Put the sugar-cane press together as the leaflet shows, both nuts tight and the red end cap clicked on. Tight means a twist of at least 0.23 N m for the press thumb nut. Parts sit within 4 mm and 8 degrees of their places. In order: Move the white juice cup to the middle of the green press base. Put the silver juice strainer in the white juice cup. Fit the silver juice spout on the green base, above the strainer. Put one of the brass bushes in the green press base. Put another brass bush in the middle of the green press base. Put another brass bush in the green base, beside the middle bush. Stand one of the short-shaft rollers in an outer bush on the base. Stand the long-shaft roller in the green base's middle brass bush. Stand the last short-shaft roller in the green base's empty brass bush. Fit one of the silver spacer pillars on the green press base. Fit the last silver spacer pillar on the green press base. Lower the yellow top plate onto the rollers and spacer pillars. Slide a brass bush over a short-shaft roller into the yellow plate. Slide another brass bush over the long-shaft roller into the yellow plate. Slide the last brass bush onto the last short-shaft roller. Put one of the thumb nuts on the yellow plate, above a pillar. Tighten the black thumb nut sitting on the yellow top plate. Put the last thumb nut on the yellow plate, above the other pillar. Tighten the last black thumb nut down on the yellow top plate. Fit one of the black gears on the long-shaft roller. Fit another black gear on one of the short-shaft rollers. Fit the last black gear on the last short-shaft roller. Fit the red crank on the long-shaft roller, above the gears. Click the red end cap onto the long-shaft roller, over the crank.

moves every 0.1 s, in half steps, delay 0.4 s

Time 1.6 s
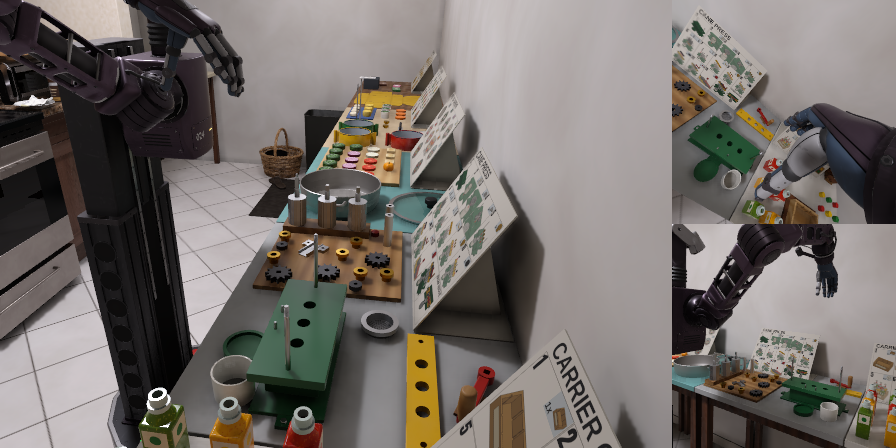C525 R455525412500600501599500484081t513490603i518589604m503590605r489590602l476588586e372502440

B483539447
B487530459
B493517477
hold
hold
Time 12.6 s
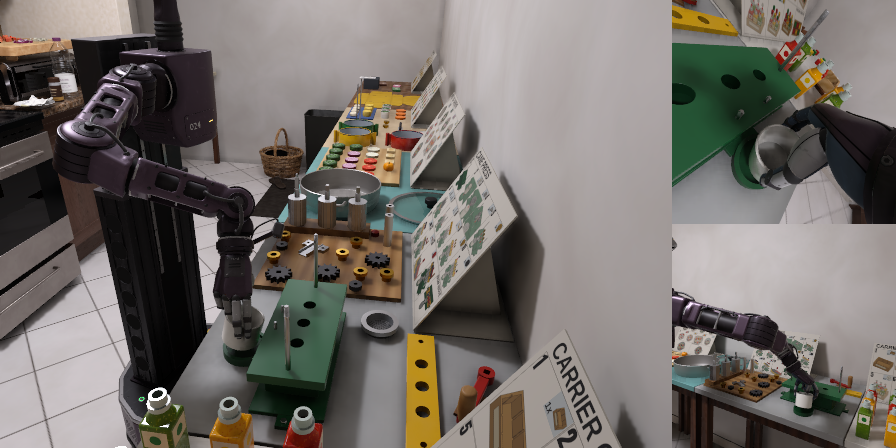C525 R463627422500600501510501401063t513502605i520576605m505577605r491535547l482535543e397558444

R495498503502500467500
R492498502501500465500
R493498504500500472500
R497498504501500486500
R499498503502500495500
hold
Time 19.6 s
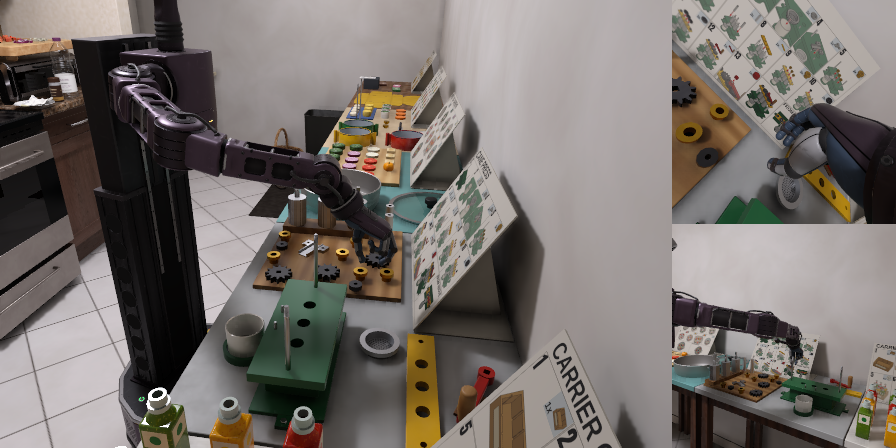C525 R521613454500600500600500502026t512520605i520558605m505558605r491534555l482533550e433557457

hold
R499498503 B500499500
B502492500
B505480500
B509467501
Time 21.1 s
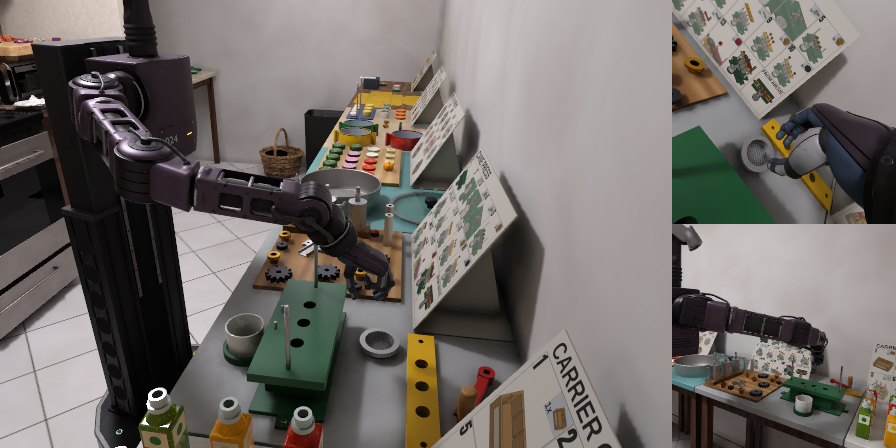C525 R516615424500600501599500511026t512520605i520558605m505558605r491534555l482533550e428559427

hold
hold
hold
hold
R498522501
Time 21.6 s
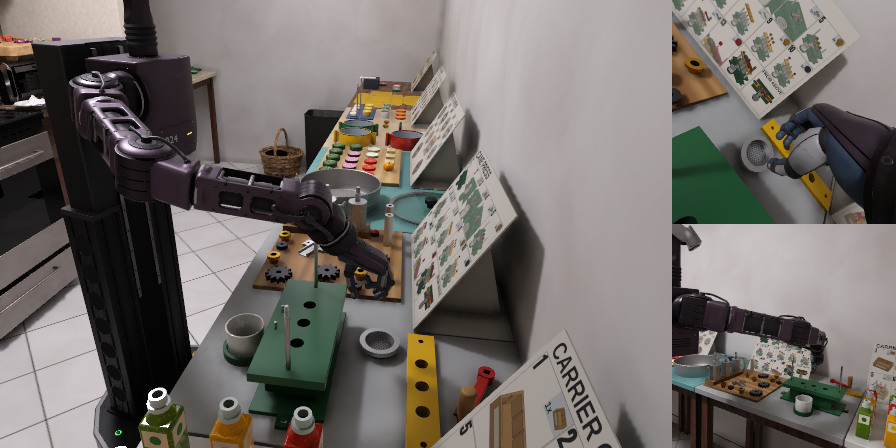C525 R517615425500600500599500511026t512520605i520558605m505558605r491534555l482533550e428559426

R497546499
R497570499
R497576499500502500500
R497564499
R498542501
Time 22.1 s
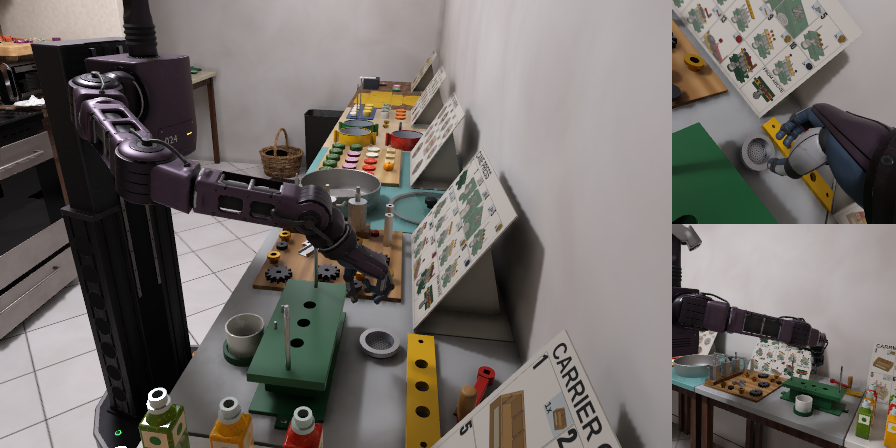C525 R516618425500600500599500512026t512520605i520558605m505558605r491534555l482533550e428560426

R499520503
hold
hold
hold
hold
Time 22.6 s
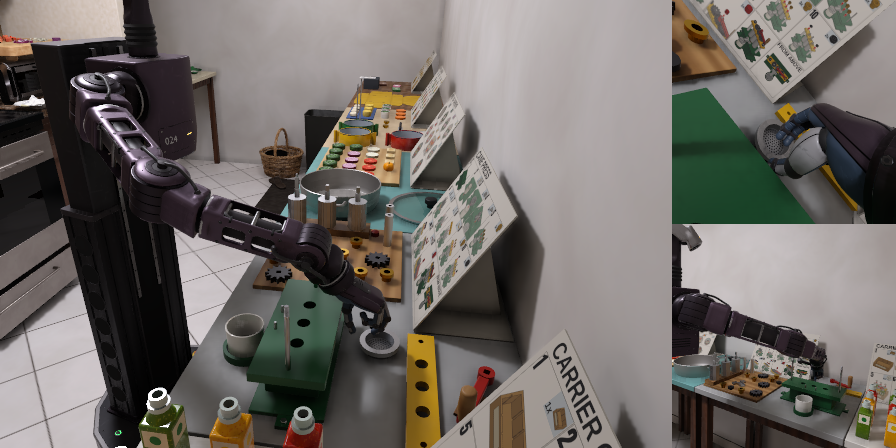C525 R516633424500600501599500511026t512520605i520558605m505558605r491534555l482533550e430569430

R498510501498500501500
R498520501
R498524501
R500522500
R500518500
R499510503t500506500i500496500m500495500
R499504503
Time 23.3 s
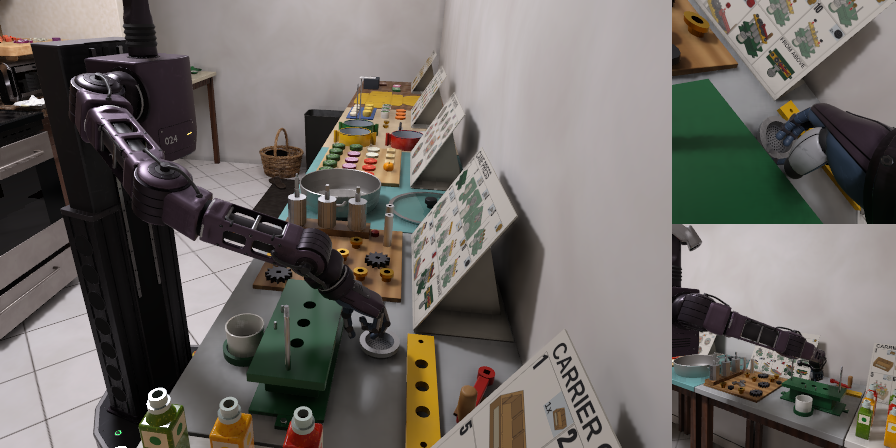C525 R516636424500600500599500511026t512520605i520558605m505558605r491534555l482533550e432572432

R499502503t500506500i500496500m500495500
Rt500505500i500496500m500495500
Rt500505500i500496500m500495500
Rt500505500i500496500m500495500
Ri500496500m500499500
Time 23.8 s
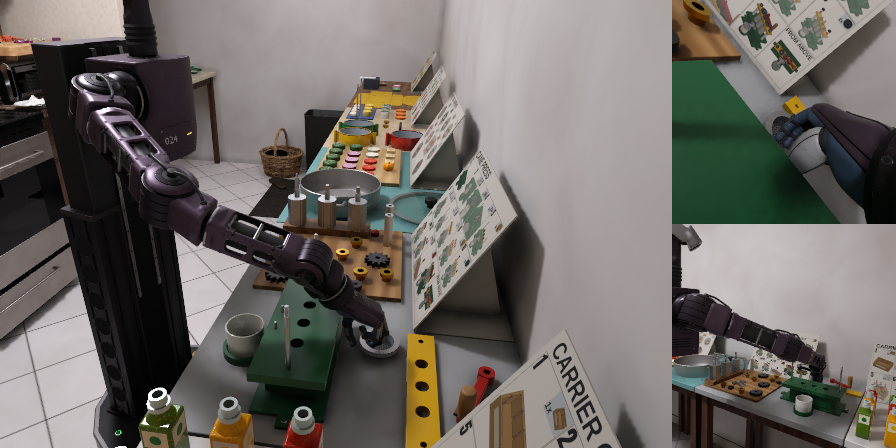C525 R516640423500600500599500511019t513524605i520556605m505555605r491534555l482533550e432574434

Rt500500499i500495500
Rt500507498i500498499m500496498
Rt502517494i499494498m500491496r500500498l501500498
Rt503527489i498491496m500487494
R499496503t504528487i498488495m499487493r500500497
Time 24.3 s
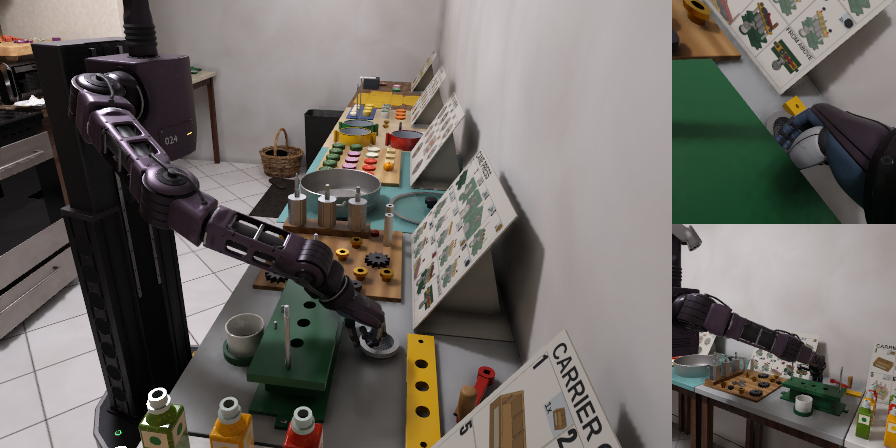C525 R516640424500600500599500511009t513529605i520550606m505550606r491534555l482533550e433574434

R497476499m498486493l500500498
R497450495498502501500r500500498
R496420489500506500500r500500498l500500498e482444464
R492398486500510500500i497487495m502487494r500500498l501501498e475432459
R487382482500516500500
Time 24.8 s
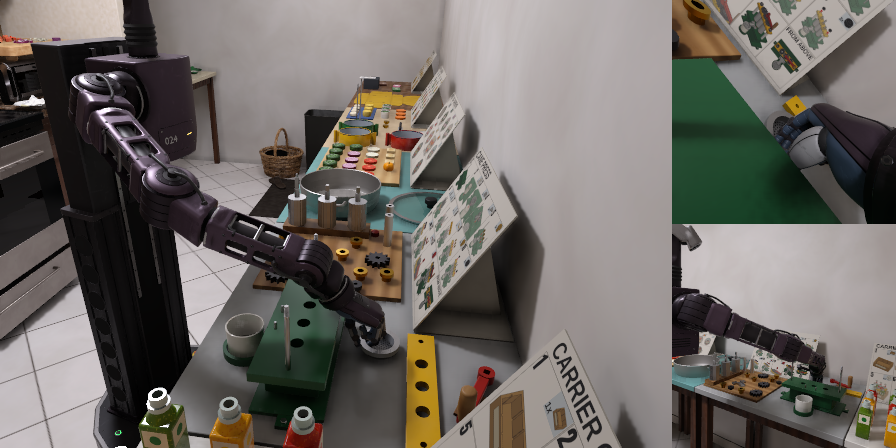C525 R516640424500600500599500511005t513531604i520550605m505549605r492534553l482533548e432573433

R481376479500518500500t503527487r500500498l500501498
R472378479500520500500
R464382481500522500500
R451388482500524500500t502526488i498486494m500487493r500501498l500501498
R437392483500526500500e438444471
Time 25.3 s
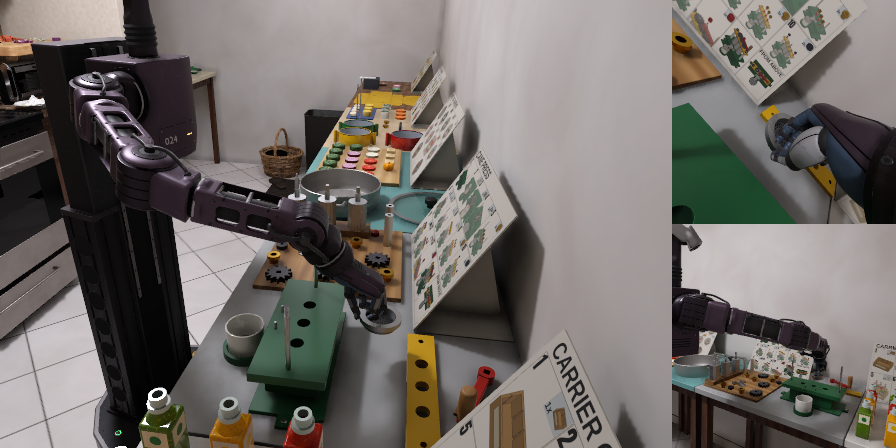C525 R515619420500600499600500503005t513531605i520550605m504548605r492534551l482534545e427560425

R420406488501526502500e427448472
R404426492501528502500
R389460498500528500500r500501499
R382492507500526500500
R385526517501526502500
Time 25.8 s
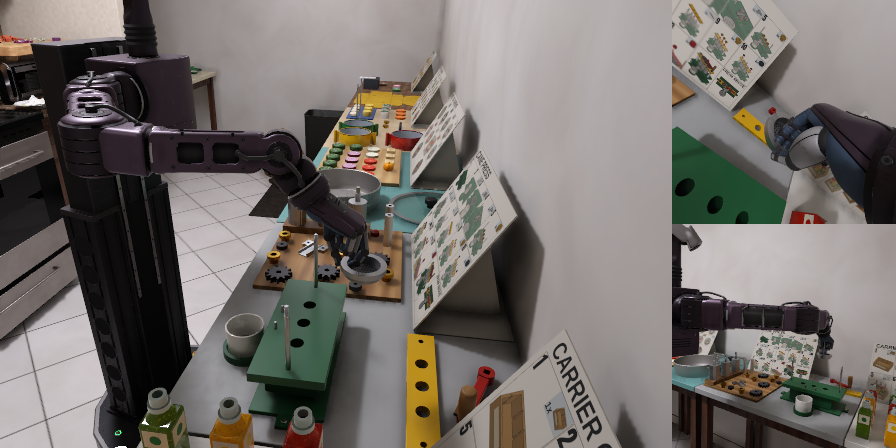C525 R504589414500600499598499483005t513531605i520550605m506548606r492534548l482535543e414545417

R395556525501526502500
R409580531501524502500
R426596535502522503500
R444604539501520502500
R460606539501518502500
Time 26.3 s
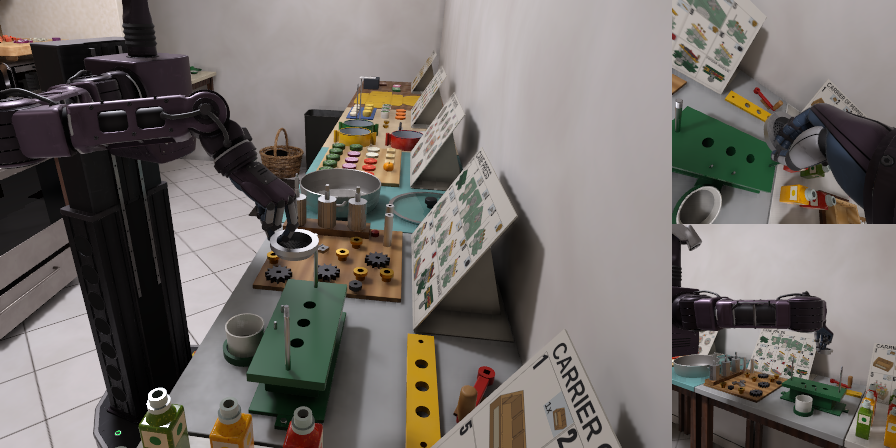C525 R477582413501600499591499459005t513531605i520549605m506548606r492535547l482535542e388542411

R474598535501514502500e513520499
R486584533501510502500e520520498
R495558524500506500500e518518499
R498538517
R499518510
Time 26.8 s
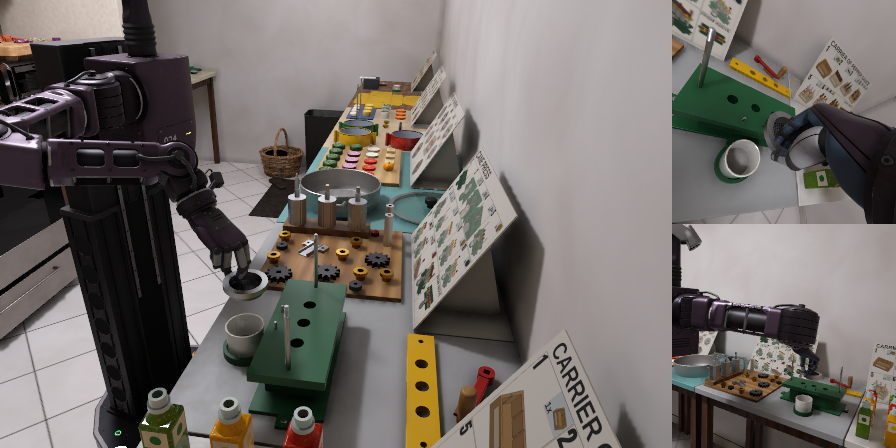C525 R458606422500600499581499442005t513531605i520549605m506548606r492535547l482535542e377550411

hold
hold
hold
hold
hold
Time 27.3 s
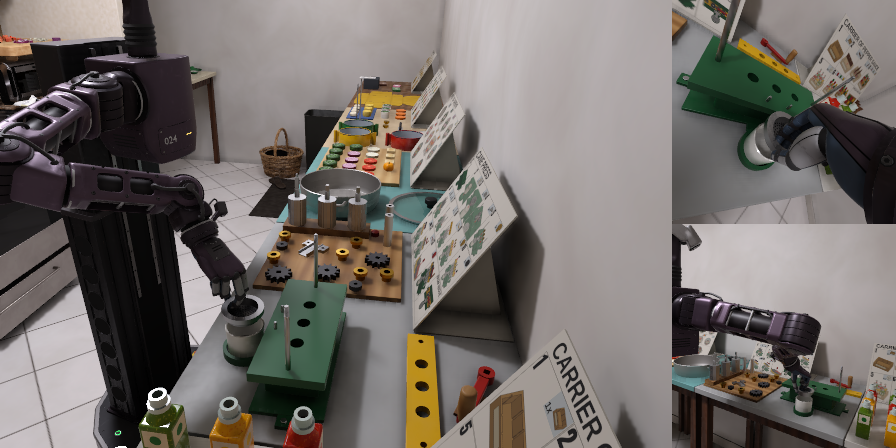C525 R456620427500600500578500438005t513531605i520549605m506548606r492535547l482535542e381554411

R502506503489502492500
R503512505479502484500
R501518506481500483500
R500518504485500486500
R499516503490500490500i498488495r499501500
R499514503494500494500
R499510503
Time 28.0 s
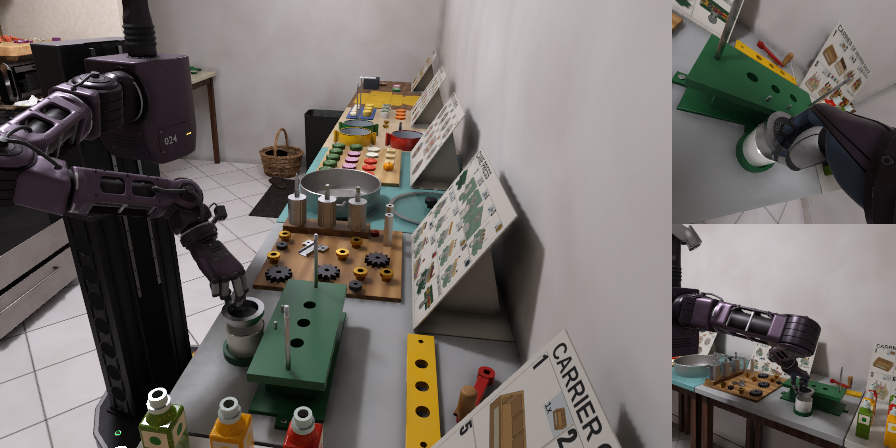C525 R457622427505600493577492437005t513531605i520549605m506548606r492535547l482535542e382555411

R497506504
R498504505
R497502506
R495498507
R496498505502500503500
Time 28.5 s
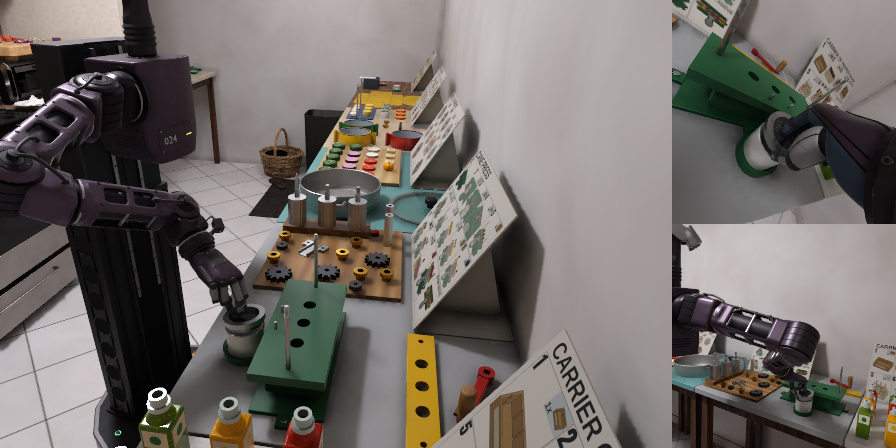C525 R457626427513598485576480439005t513531605i520549605m506548606r491536547l482535542e383559412

R498500501507500508500
R503500498511500512500
R505500497512500514500
R506500499512500514500
R504502500
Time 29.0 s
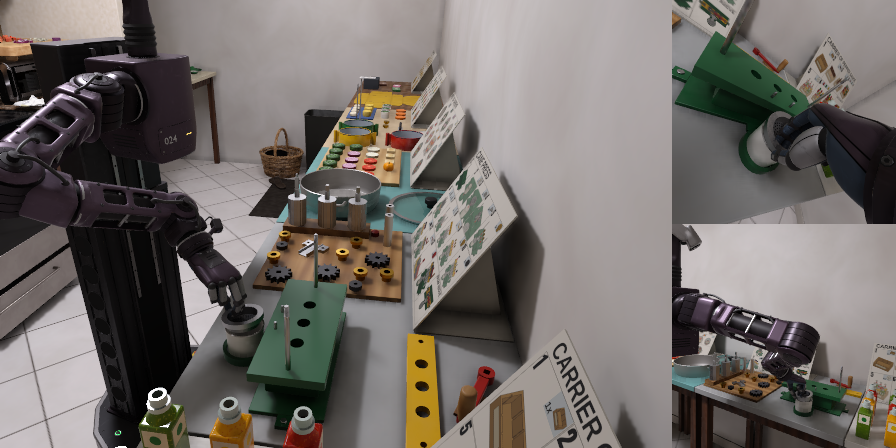C525 R456626428512598486577482438005t513531605i520549605m506548606r491536547l482535542e383559412

R504504500502500503500
R503506501
R501506502m498486492
hold
hold
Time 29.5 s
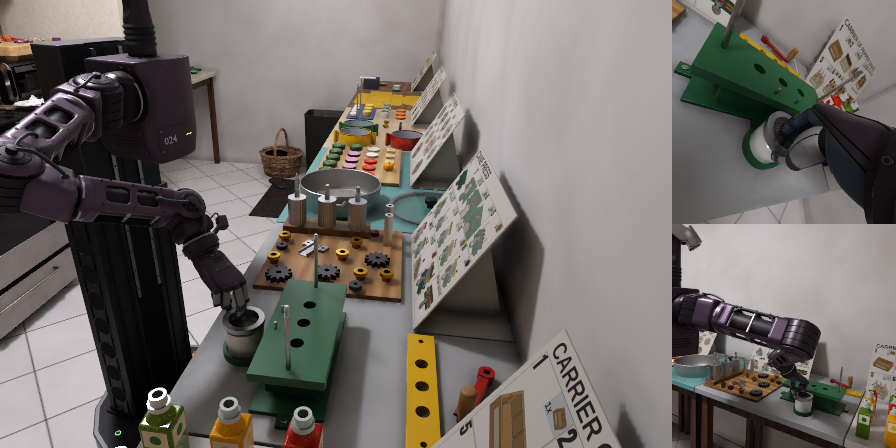C525 R456627427502600495578495437005t513531605i520549605m506548606r491536547l482535542e384557411

hold
Rt501514495i499494498m497492496
R501498502t499500500i499500500m500499500
Rt500498500i500502500m501502500
Rt500496500i500504500m502504500
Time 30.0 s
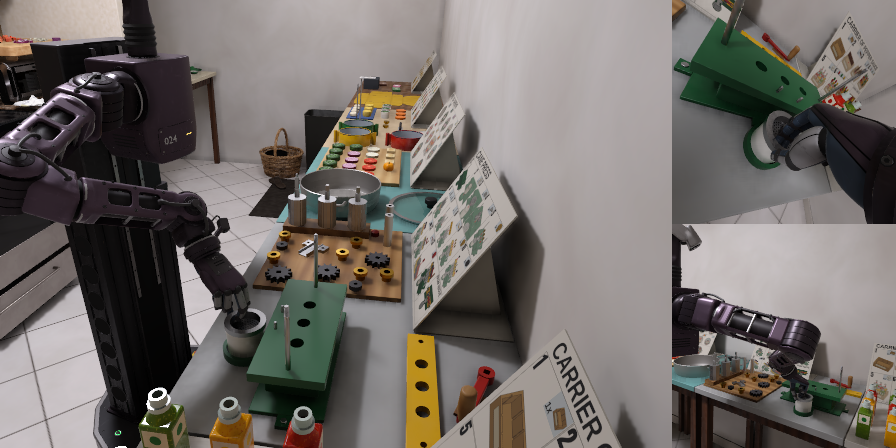C525 R457628427501600495578496437005t513531605i520549605m508548605r491536547l482535542e384558411

Rt500493499i500507500m500508499r500500501l500499501
Rm499506499r501497503l501497503
Rt500497500i500502500m498503500r500499504l500499503
Rr500499503l501499505
Rm498499500r500501504
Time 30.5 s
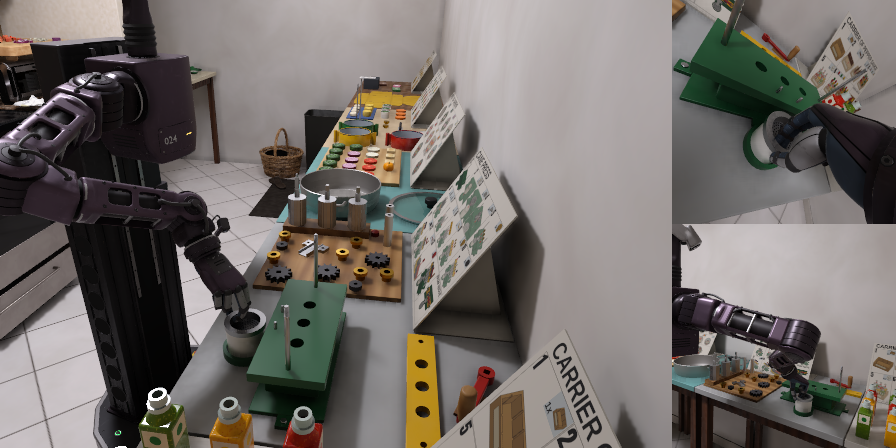C525 R457628427501600495578496437012t513528605i520552605m509551606r491536547l482535542e384558411

Rr500499504l500499503
R499496503t500494500i500506500m499506500r500499504l500499502
R499480503t500482500i500518500m499518500l500500502
R502462508t500472500i500528501m500527501
R513456536t500476500i500523501m500526500
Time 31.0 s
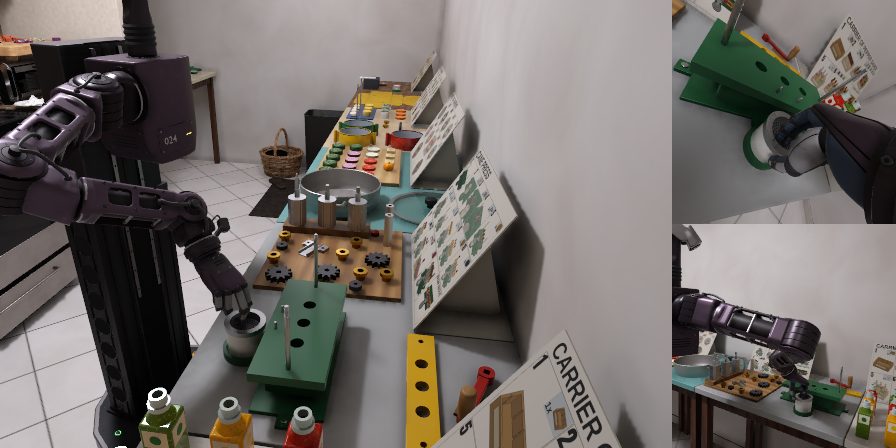C525 R457628427501600495578496437020t513523605i520555605m506555605r492534553l482533548e384558411

R527458565500498500500t500483498e551494501
R536470583t500493498i500505498e576498505
R537484589503498501500e595484510
R538490596e627444522
R542490607503498501500
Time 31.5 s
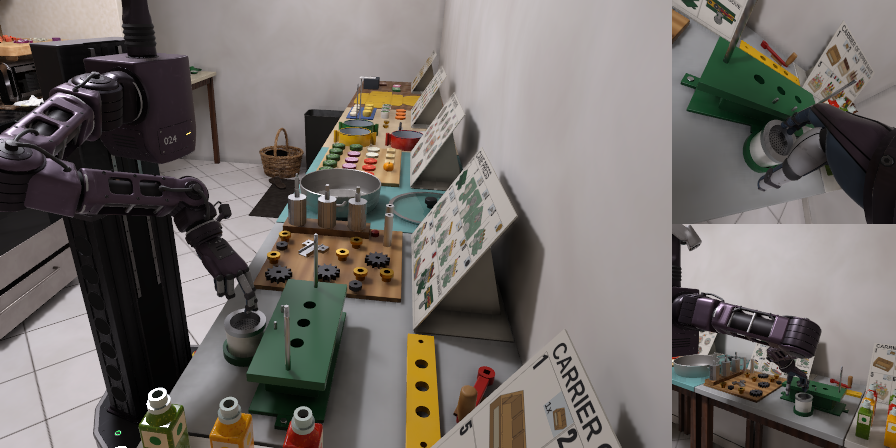C525 R459620434502600495578495438078t513494605i520584606m506586606r492533555l482533550e388556411

R546492614e668412578
R546498619502498503500e658424601
R546500619e637444616
R547504625503498501500e619456630
R546508623503498501500e597472631
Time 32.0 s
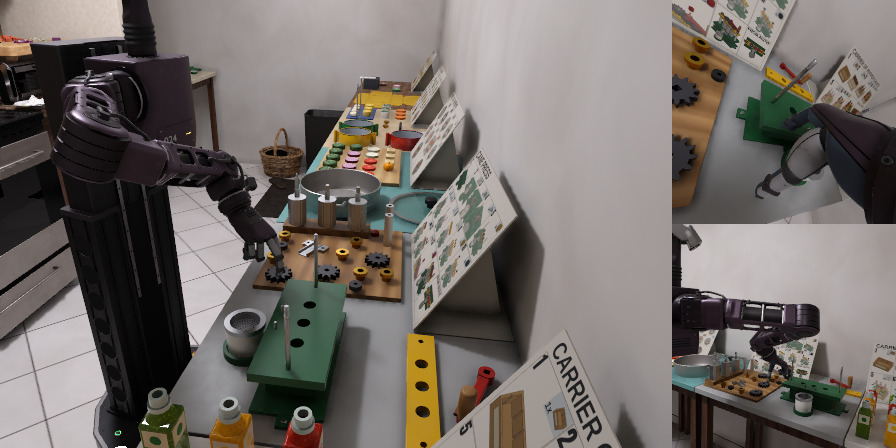C525 R470617460502600497579497439081t513491604i520584606m506588605r492533555l482533550e423543421

R546510623503498501500e576496622
R546516623503498501500e559518609
R546524619503496501500e545550592
R541534610e535564582
R531544584e523566565
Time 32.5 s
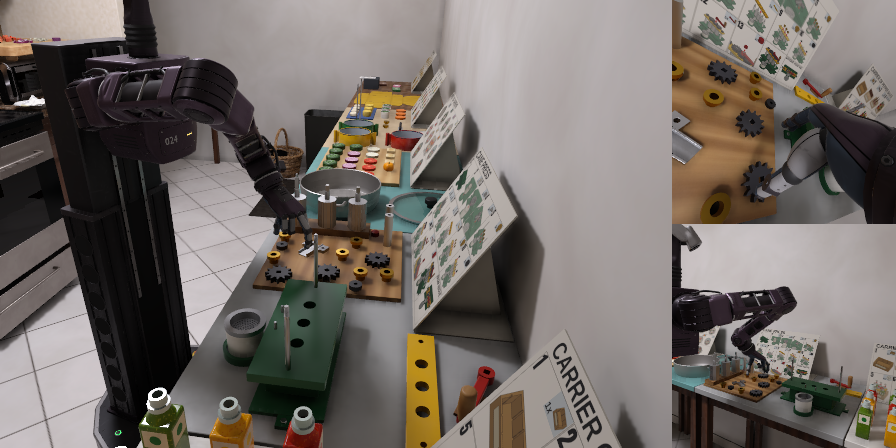C525 R481618488500600498580499439081t513491604i520584606m506588605r492533555l482533550e449533448

R521548557
R509546527
R501534506e499534503
R499518498e497524490
R499504498502500499500e498512492
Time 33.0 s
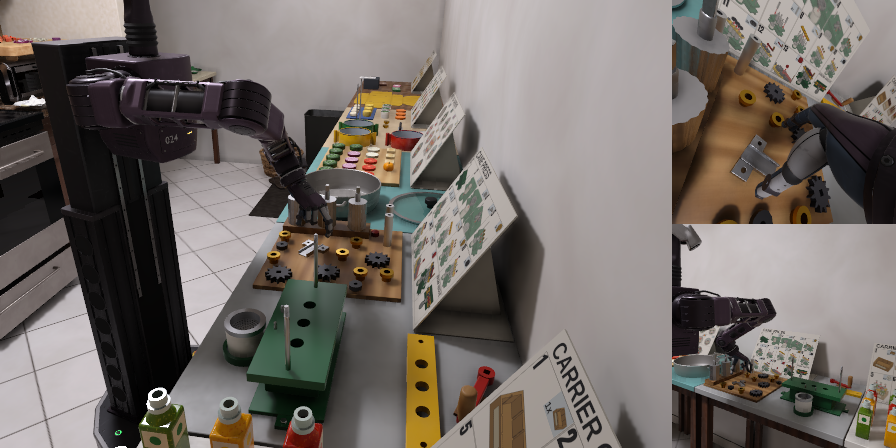C525 R491627515499600499580500441081t513491603i520584606m506588605r492533555l482533550e460545472

Re500500500
R499500503
hold
hold
hold
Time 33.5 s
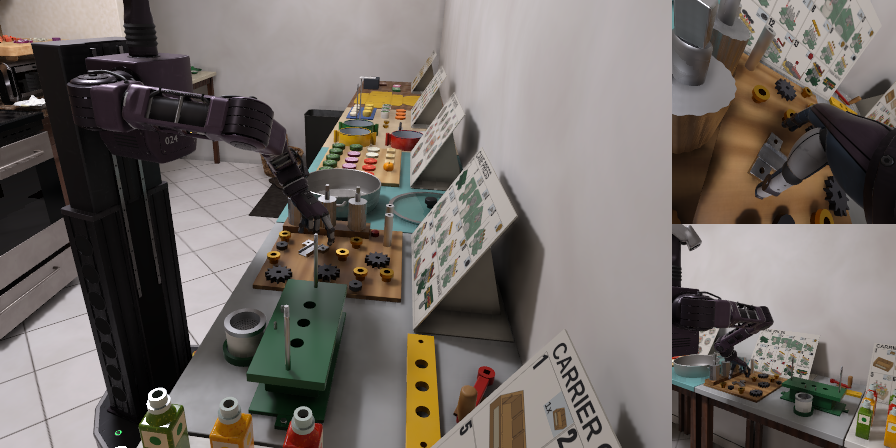C525 R491633516500600500581500441081t513491604i520584606m506588605r492533555l482533550e460553474

hold
hold
R497500499
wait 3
R500510500
R500520500
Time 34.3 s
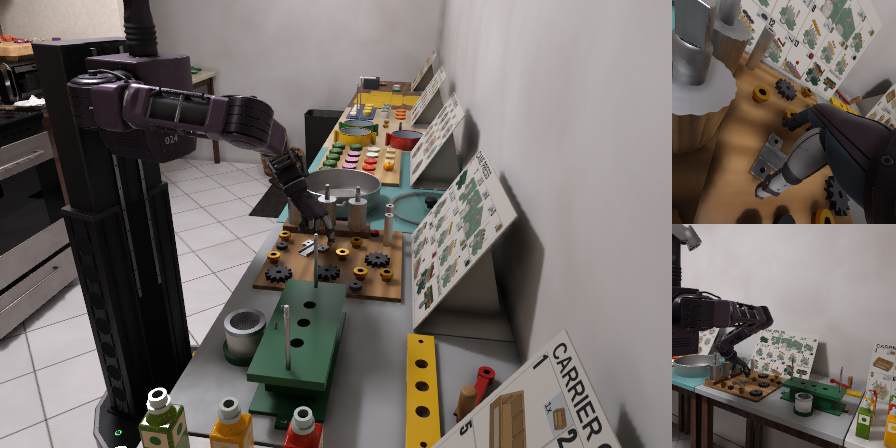C525 R491633516500600500581500441081t513491604i520585606m506588605r492533555l482533550e460552474

R500524500e497526499
R499522503e496528497
R498516501
R500510500t500508501i500497500m500495500
R498508501t500515501i500490500m500489500
Rm500488500
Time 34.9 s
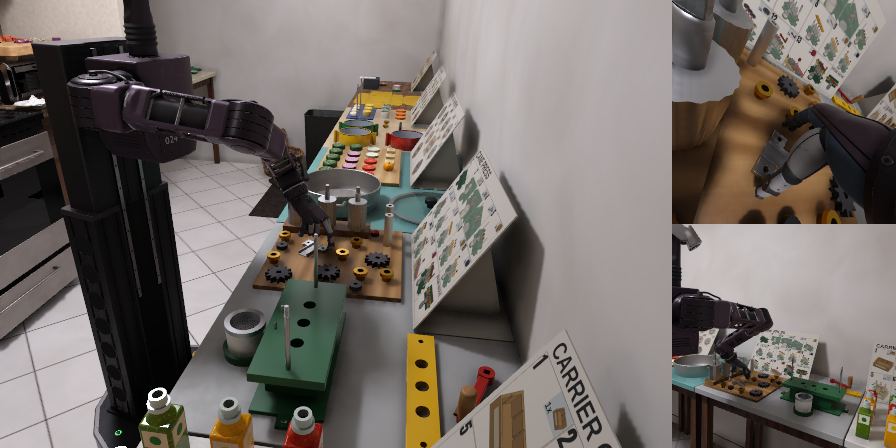C525 R492636516500600500581500441081t513491604i520585606m506588605r492533555l482533550e460555474

Rt500505500m500489500
Rt500506501i500503500m500499500
Rt501522500i499496502m500494500r500500498l500500498
Rt502536496i499488502m499488499l501500498
Rt502537494i499484502m499482498r500500497
